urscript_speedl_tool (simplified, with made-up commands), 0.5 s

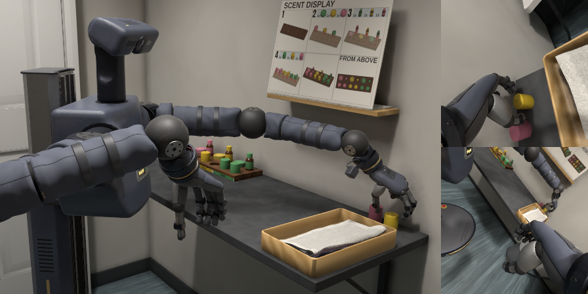R -49 370 875, 0 100 0, 48 0 88, 62, tips 15 9 125, 21 85 125, 4 85 126, -13 86 122, -27 88 109. L 481 489 1273, 15 95 27, -87 0 49, 55, tips 15 -12 124, 24 -82 125, 7 -82 125, -10 -41 66, -21 -39 60. Base. Camera 1342, 0 24 97, 100 -1 0

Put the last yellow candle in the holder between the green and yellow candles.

right: speedl(in_tool([0.000, 0.000, 0.000, 0.00, 0.00, 0.00]), a=5)
right: rq_move(90)
right: set_thumb([0.000, 0.000, 0.000])
right: set_index([0.000, 0.000, 0.000])
right: set_middle([0.000, 0.000, 0.000])
right: set_ring([0.000, 0.000, 0.000])
right: set_little([0.000, 0.000, 0.000])
left: speedl(in_tool([0.005, -0.001, 0.022, 0.00, 0.00, 0.00]), a=5)
left: rq_move(107)
left: set_thumb([0.000, 0.000, 0.000])
left: set_index([0.000, 0.000, 0.000])
left: set_middle([0.000, 0.000, 0.000])
left: set_ring([0.000, 0.000, 0.000])
left: set_little([0.000, 0.000, 0.000])
set_base([0.000, 0.000, 0.000])
